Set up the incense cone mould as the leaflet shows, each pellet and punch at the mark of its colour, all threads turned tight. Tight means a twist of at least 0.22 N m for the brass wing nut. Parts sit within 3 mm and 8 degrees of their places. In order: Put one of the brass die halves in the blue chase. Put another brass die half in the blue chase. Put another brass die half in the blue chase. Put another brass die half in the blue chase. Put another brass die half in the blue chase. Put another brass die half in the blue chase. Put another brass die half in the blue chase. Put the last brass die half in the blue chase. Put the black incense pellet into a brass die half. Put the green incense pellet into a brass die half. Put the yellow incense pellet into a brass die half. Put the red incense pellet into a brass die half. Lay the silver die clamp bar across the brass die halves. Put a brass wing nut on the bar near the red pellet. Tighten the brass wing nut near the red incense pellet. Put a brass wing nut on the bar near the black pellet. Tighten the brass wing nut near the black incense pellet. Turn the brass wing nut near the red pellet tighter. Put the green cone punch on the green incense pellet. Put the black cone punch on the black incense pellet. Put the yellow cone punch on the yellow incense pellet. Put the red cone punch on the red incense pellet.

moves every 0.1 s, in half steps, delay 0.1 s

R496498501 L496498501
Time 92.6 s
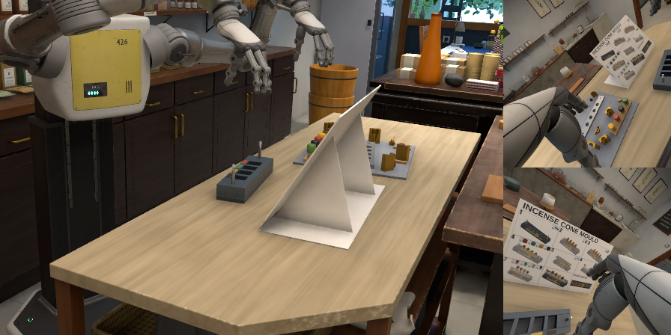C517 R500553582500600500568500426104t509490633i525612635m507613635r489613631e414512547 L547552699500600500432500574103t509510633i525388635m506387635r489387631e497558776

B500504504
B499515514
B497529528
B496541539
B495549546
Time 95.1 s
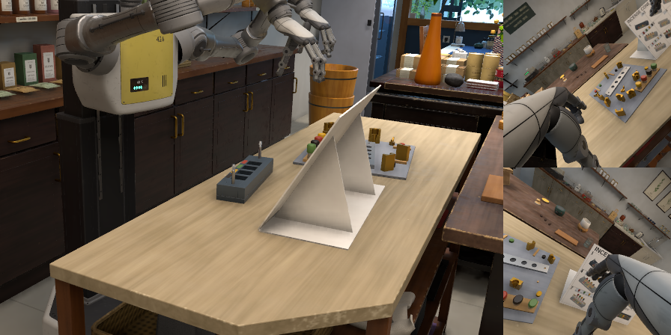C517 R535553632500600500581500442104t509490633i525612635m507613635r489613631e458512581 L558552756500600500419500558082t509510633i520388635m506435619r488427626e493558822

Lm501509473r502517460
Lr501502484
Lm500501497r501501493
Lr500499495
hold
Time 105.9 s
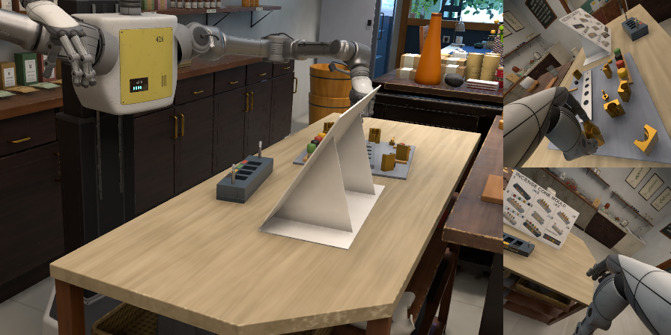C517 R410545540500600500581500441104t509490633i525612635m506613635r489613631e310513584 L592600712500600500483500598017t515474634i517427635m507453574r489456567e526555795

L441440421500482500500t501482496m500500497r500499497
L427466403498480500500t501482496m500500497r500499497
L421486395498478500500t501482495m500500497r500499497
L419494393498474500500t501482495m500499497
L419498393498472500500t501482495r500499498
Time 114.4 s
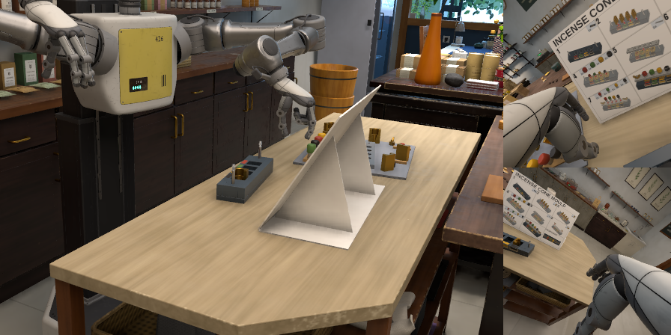C517 R409546540500600500581500441104t509490633i525612635m506613635r489613631e310514584 L537592628500600499402500522028t514480634i517419635m507453580r489457571e548532716

L589498603500494500500
L589498605500494500500e494492620
L589500605500494500500e487486614
L587498603500494500500e481488608
L589498603500494500500e475486600
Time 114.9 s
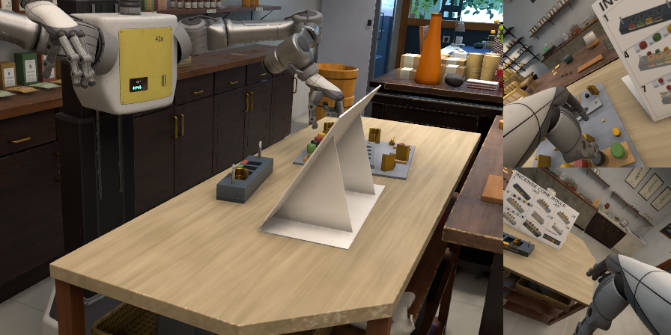C517 R409546540500600500581500441104t509490633i525612635m506613635r489613631e310513584 L560592654500600500401500517028t514480634i517419635m507453580r489457571e548530748

L589498603500494498500
L589500605500494498500
L587498603500494500500
L589498603500494500500
L589498603e469486556
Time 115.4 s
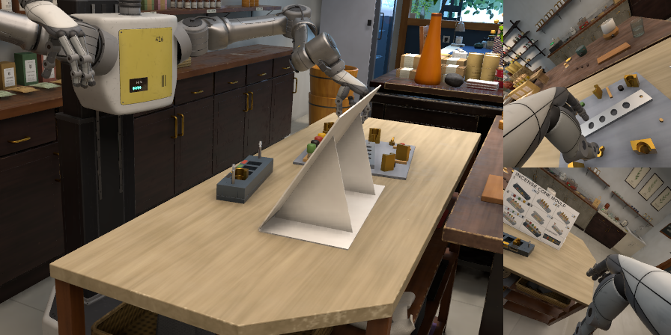C517 R409546540500600500581500441104t509490633i525612635m506613635r489613631e310514584 L584592681499600500401499512028t514480634i517419635m507453580r489457571e540527772

L585502601500496498500e471486548
L579504595500496498500
L565516579500496498500
L539530549
L516534520
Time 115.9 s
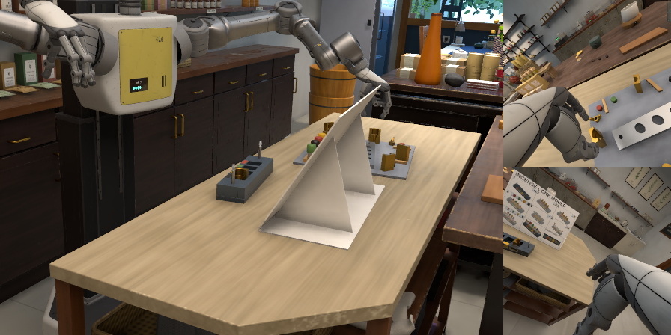C517 R409545540500600500581500441104t509490633i525612635m506613635r489613631e310514584 L605594706499600500400499509028t514480634i517419635m507453580r489457571e533525783

L502522504
hold
L498498502
hold
hold
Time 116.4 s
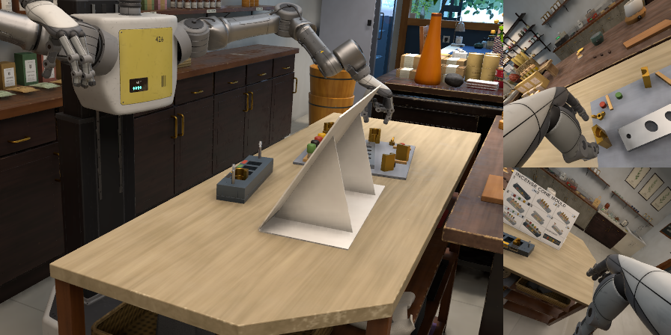C517 R410546540500600500581500441104t509490633i525612635m506613635r489613631e310514584 L607599708500600500400500508028t514480634i517419635m507453580r489457571e533527784

hold
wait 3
L498508498
L498516494
L498526494
L498530496
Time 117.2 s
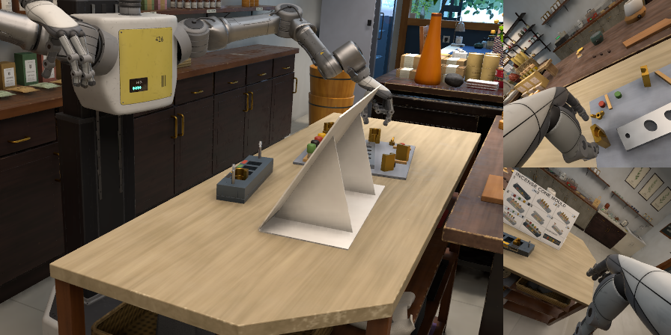C517 R409546540500600500581500441104t509490633i525612635m506613635r489613631e310514584 L607600708500600500400500508028t514480634i517419635m507453580r489457571e534528783

L498528500
L498520502
L498510502
hold
hold
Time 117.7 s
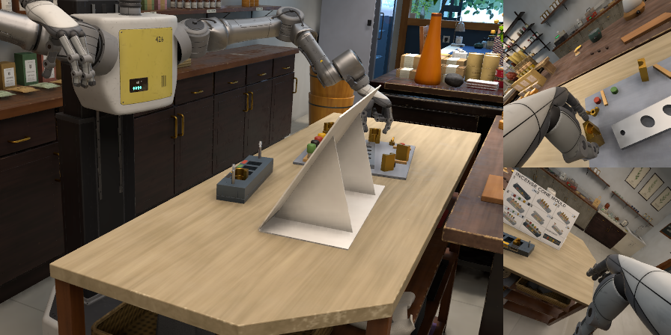C517 R410546540500600500581500441104t509490633i525612635m506613635r489613631e310514584 L607607707500600500400500508028t514480634i517419635m507453580r489457571e535531782

hold
hold
hold
L498498500
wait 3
Lt501496500i500503500
Lt501495500i500506500
Lt501495500i500504500
L498498502t501496500i500504500
Lt501496500i500504500
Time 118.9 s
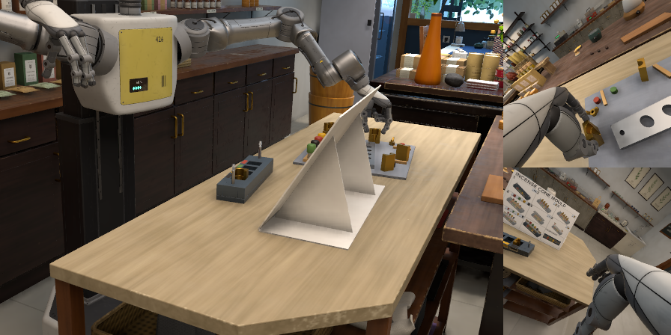C517 R410546540500600500581500441104t509490633i525612635m506613635r489613631e310514584 L607607707500600500400500508021t514476634i517423635m507453580r489457571e535531782

Lt500499500i499504500
Lt500497499i500503499
Lt501490498i501510498m500500498r500499498
Lt501482496i502516496m500500496r500500497
Lt501481495i502517495r500500497
L498484500t501480495i502518495m500500497r500500497
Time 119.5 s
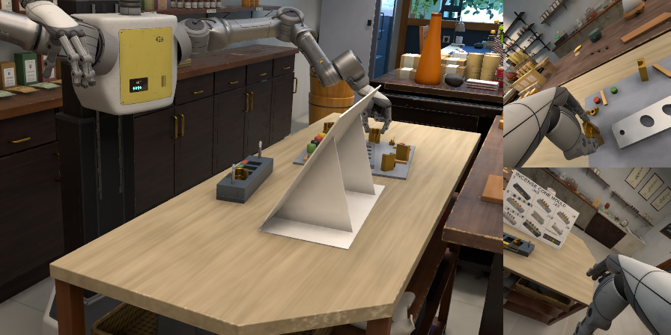C517 R410546540500600500581500441104t509490633i525612635m506613635r489613631e310514584 L607607707500600500400500508017t515473634i516426635m507453577r489457569e535531782

L496462500t501481495m500500497r500500497
L486438488t501481495i503518495m500500497r500500497
L468422468t501481495m500500497r500499497e498466494
L445430443500504500500t501481495m500500497r500499497
L427452423t501481495m500500497r500499497
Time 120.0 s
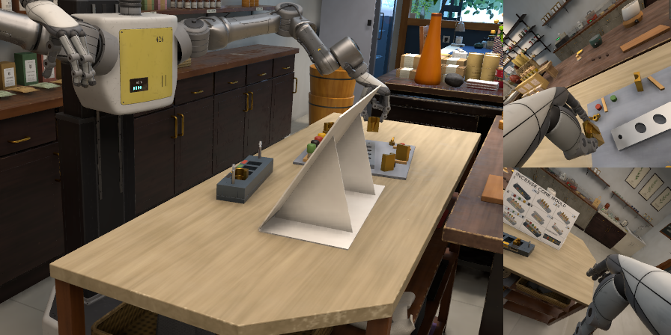C517 R410545540500600500581500441104t509490633i525612635m506613635r489613631e310514584 L603594703501600500400501508017t515473634i517426635m507453573r489456564e534527783

L415476409500504502500t501481495m500500497r500499497
L411490403500506502500t501481495m500499497
L409496403t501481495r500499499e533506436
L407500405500506500500t501481495m500499499r500499499e533506428
R498498502 L409498405500506500500t501481495e533508420
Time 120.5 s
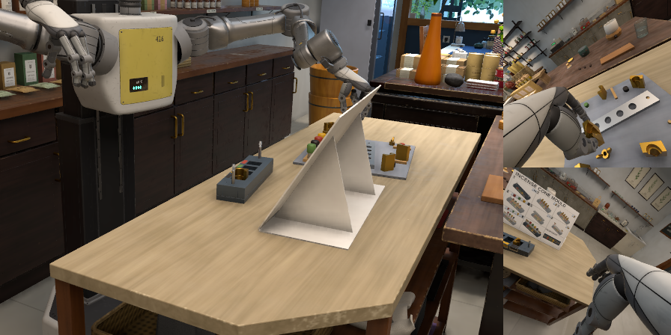C517 R410546540500600500581500441104t509490633i525612635m506613635r489613631e310514584 L581590679500600500401500512017t515473634i517426635m507452568r489454561e539526772

L409498405500506502500t501481495e531510410
L409496405500506502500t501481495
L409498407500508502500t501481495
L411498407500508500500t501481495
L411498407500506500500t501481495e514508384
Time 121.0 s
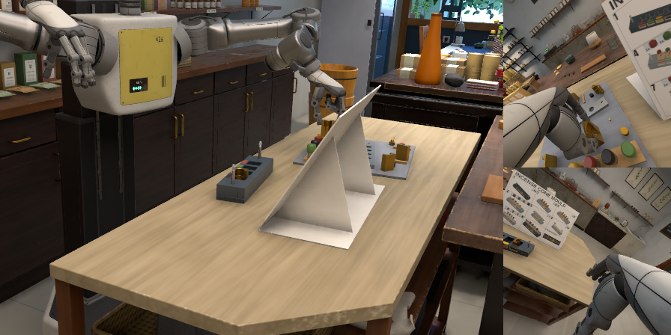C517 R410546540500600500581500441104t509490633i525612635m506613635r489613631e310514584 L558590654500600500402500518017t515473634i517426635m507452568r489454560e547529750

L411498407500506500500t501481495e506502380
L411498407500506502500t501481495e498504378
L411496407500506502500t501481495e490504378
L411496407500506500500t501481495
L411498409500506500500t501481495
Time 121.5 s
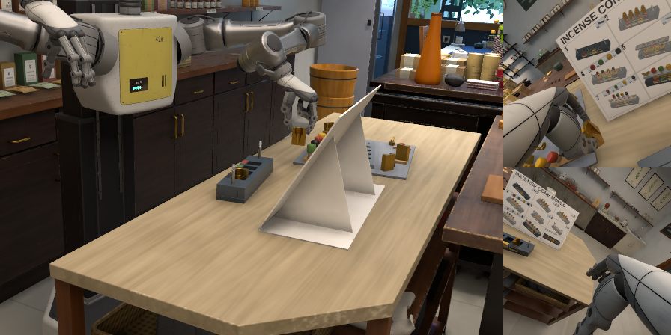C517 R410546540500600500581500441104t509490633i525612635m506613635r489613631e310514584 L535590628500600500403500523017t515473634i517426635m507452568r489454560e548530719

L409498409498506500500t501481495
L411496409498506500500t501481495e457500385
L411496409498506500500t501481495e447498385
L413500413t501481495e441484393
L421508419498504500500t501481495e437478403
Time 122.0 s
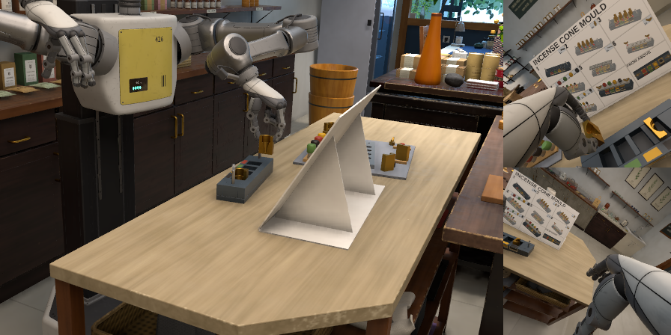C517 R409546540500600500581500441104t509490633i525612635m506613635r489613631e310514584 L512590604500600501404500528017t515473634i517426635m507452568r489454560e538531688

L441518439t501481495e449494427
L466530468t501481495e471516458
L490530492t501481495e490522484
L500516502t501481495e498512496
Lt501481495
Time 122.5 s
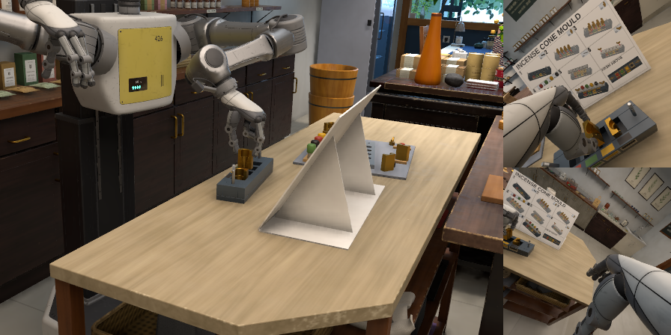C517 R410546540500600500581500441104t509490633i525612635m506613635r489613631e310513584 L501596592500600500404500529017t515473634i517426635m507452568r489454560e528531672

Lt501481495
Lt501481495
Lt501481495
Lt501481495
Lt501481495
Lt501481495
Lt501481495
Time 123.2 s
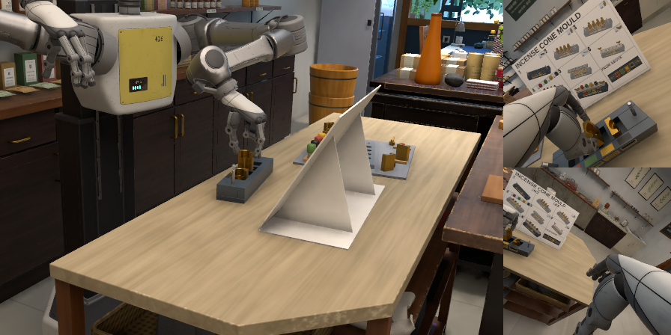C517 R410546540500600500581500441104t509490633i525612635m506613635r489613631e310513584 L501597592500600500404500529017t515473634i517426635m507452568r489454560e528531672

L500498504502500500500t501481495
L500502506504498498500t501481495
L498504506t501481495
L498508504t501481495
L500508502t501481495
L500510502t501481495
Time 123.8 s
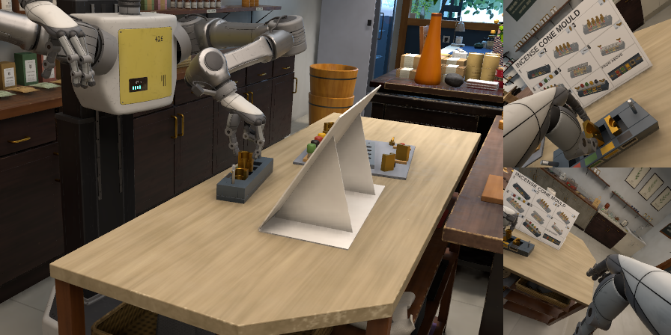C517 R409546540500600500581500441104t509490633i525612635m506613635r489613631e310513584 L501598593501600502404500528017t515473634i517426635m507452568r489454560e528532671

L500508504t501481495
L500510504t501481495
L500508504t501481495
L498510504t501481495
L500508506t501481495
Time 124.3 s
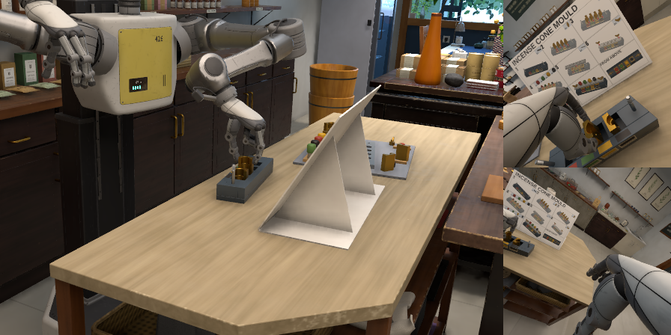C517 R410546540500600500581500441104t509490633i525612635m506613635r489613631e310513584 L501601593501600502404500528017t515473634i517426635m507452568r489454560e528534671

L500508506t501481495
L500508504t501481495
L500510504t501481495
L500510502t501481495
L500508502t501481495
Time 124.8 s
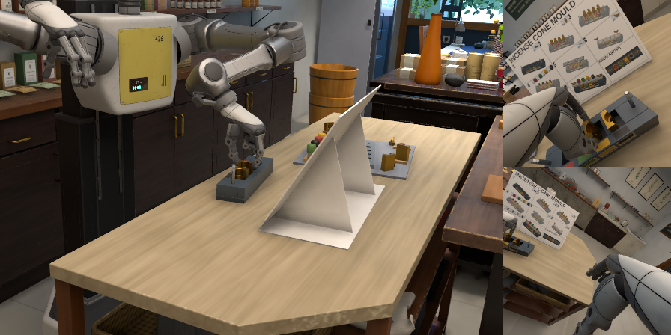C517 R409546540500600500581500441104t509490633i525612635m506613635r489613631e310513584 L501604593501600502404500528017t515473634i517426635m507452568r489454560e528536671

Lt501481495
L500498504500500500500t501481495
Lt501481495
Lt501481495
Lt500488497i501511497
Lt500498500i500502500
Lt500501500i500499500
hold
Lt500501500i500499500
hold
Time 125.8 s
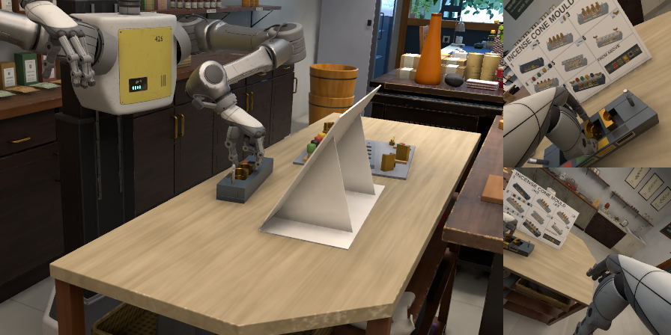C517 R409546540500600500581500441104t509490633i525612635m506613635r489613631e310513584 L502606593501600502404500528020t514475634i517424635m507452568r489454560e528537671

Lt499504500i500496500
Lt499506500i500495500m500501505r500502504
Lt499504500m500501506r500501506
Lm500500506r500500507
Lm500500507r500501506
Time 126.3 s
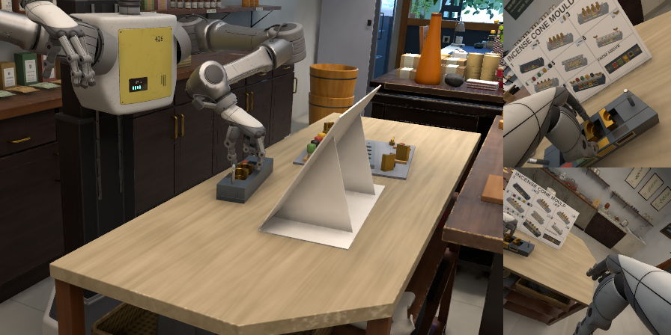C517 R409546540500600500581500441104t509490633i525612635m506613635r489613631e310513584 L502606593501600502404500528027t514480634i517419636m507453572r489455564e528537671

Lr500501505
L498490504i499500500m500500504r500501503
L500468504
L508444516500498500500e506460512
L521426542500492500500r500500501e520448532
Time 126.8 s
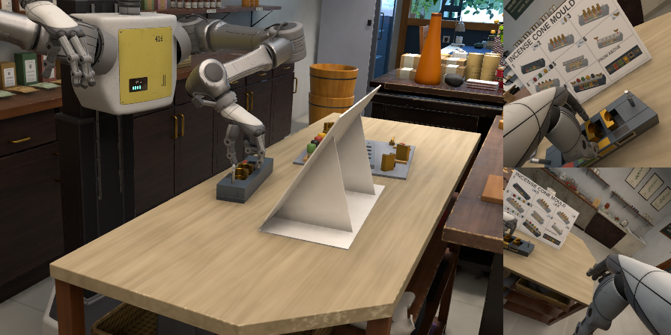C517 R410546540500600500581500441104t509490633i525612635m506613635r489613631e310513584 L502603594501600502404500528028t514480634i516419636m507453580r489456571e528536672

L535430570500488500500e529428554
L551452597500484500500e539430577
L561476613502482500500e545456591
L564490621502480502500e549484601
L564498621502480502500e545494605
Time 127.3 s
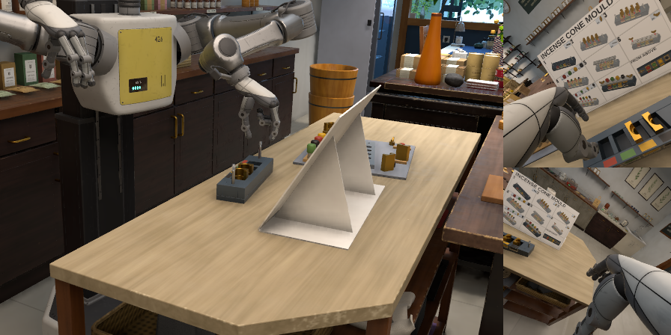C517 R409546540500600500581500441104t509490633i525612635m506613635r489613631e310514584 L512590612501600501402501518028t514480634i516419636m507453580r489456571e536521688

L564500621502478500500e539498607
L564500623502476500500e531498610
L564500621502476500500e525496614
L564502623502476500500e516496618
L564500621500476500500e508496622
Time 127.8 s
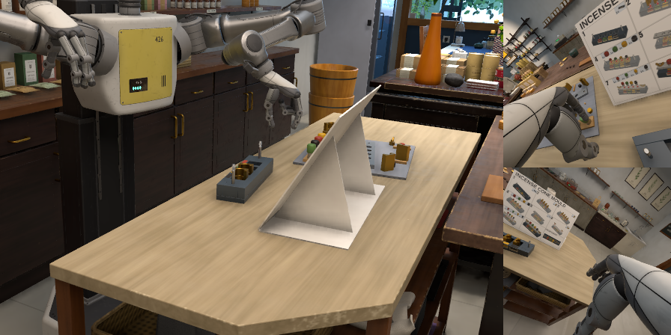C517 R409546540500600500581500441104t509490633i525612635m506613635r489613631e310514584 L528589643500600501400500499028t514480634i516419636m507453580r489456571e546520717

L564500623500476500500e498496624
L564500623502476500500
L562500621502476500500
L564500621502476500500
L564500621500478498500
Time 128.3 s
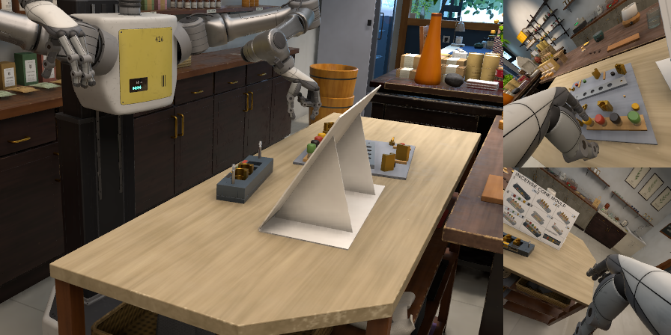C517 R409546540500600500581500441104t509490633i525612635m506613635r489613631e310514584 L545589673499600500403500478028t514480634i516419636m507453580r489456571e545519751

L562500619500478498500e457492613
L562498619500480500500e449488605
L562498619500480500500e445494601
L560504617500482498500e445502589
L557518607502486498500
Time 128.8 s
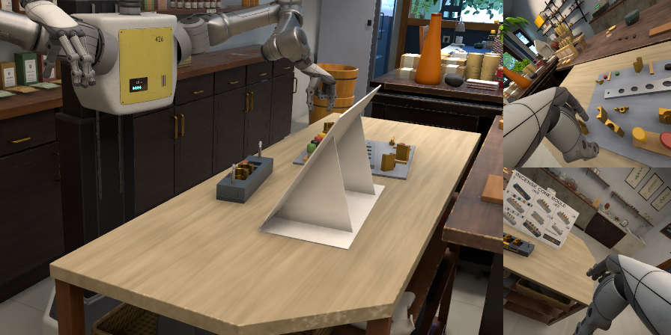C517 R410545540500600500581500441104t509490633i525612635m506613635r489613631e310514584 L561589704499600499408499460028t514480634i516419636m507453580r489456571e533517781

L545530585502490498500
L525542548
L508540518
L500524504
hold
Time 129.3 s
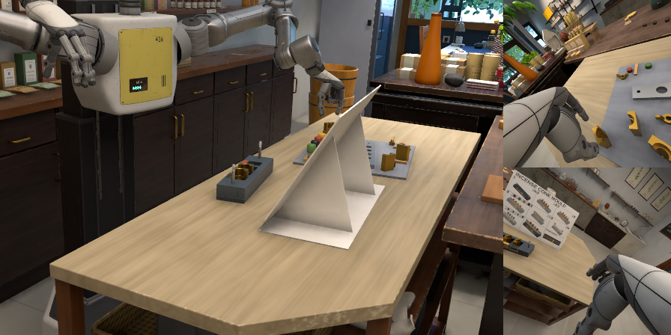C517 R410545540500600500581500441104t509490633i525612635m506613635r489613631e310514584 L571598722500600500412500453028t514480634i516419636m507453580r489456571e525519792

L496498500
hold
hold
hold
L500500500
hold
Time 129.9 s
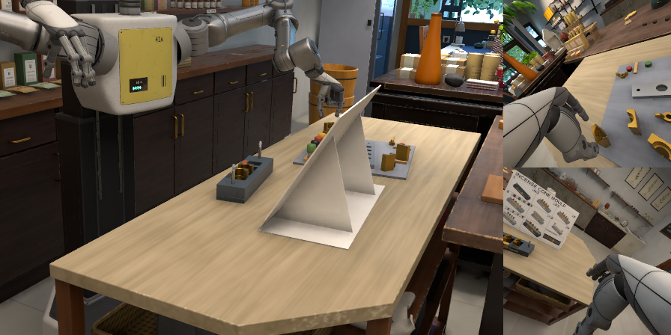C517 R410546540500600500581500441104t509490633i525612635m506613635r489613631e310514584 L571599722500600500412500453028t514480634i516419636m507453580r489456571e526520792

L500498500
hold
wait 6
L500508502500498500500
L500518504
L502526504
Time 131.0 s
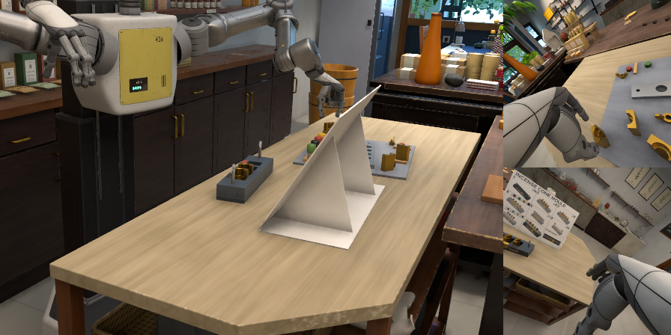C517 R410545540500600500581500441104t509490633i525612635m506613635r489613631e310514584 L571599722500600500412500452028t514480634i516419636m507453580r489456571e526520791

L500530502
L500528500
L498522502
hold
L498502502
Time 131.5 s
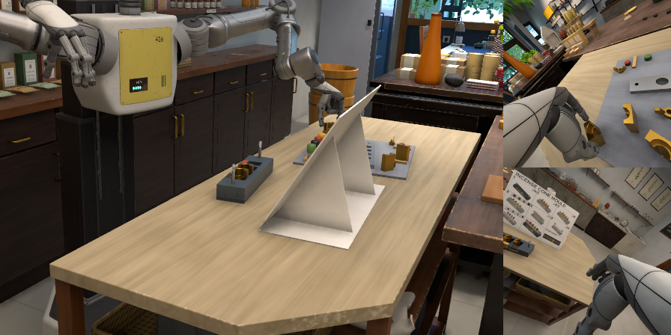C517 R410546540500600500581500441104t509490633i525612635m506613635r489613631e310514584 L572606722500600501412500452028t514480634i516419636m507453580r489456571e528523790

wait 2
Lt500498500i500502500
Lt501494500i500506500
hold
Lt501495500i500506500
Lt501496500i500505500
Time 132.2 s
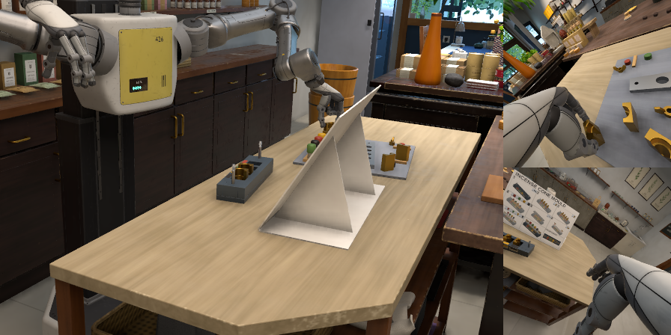C517 R410546540500600500581500441104t509490633i525612635m506613635r489613631e310514584 L571607722500600500412500452020t514475634i516424636m507453580r489456571e528523790

Lt500497499
Lt501490498i502510498m500500498r500500498
Lt501483496i502517495m500500496r500500497
L500494502t502482495i503519494r500500497
L498474500t502480495i503519495m500500497r500500497
L496448498t502480495m500500497r500500497
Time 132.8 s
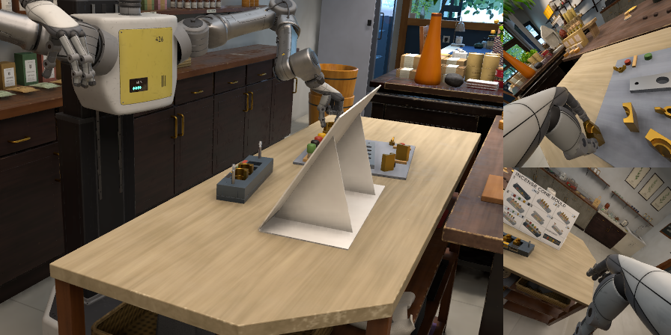C517 R410546540500600500581500441104t509490633i525612635m506613635r489613631e310514584 L572606722500600500412500452017t515473634i517427635m507453576r489456568e528523790

L490418486500504500500t502480495m500500497r500500497
L480398470500510500500t502481495m500500497r500499497
L465406440500514500500t502481495m500500497r500499497
L449430413500518500500t502481495m500500497r500499497e531478450
L439462393500520502500t502481495m500500497r500499497e549488423
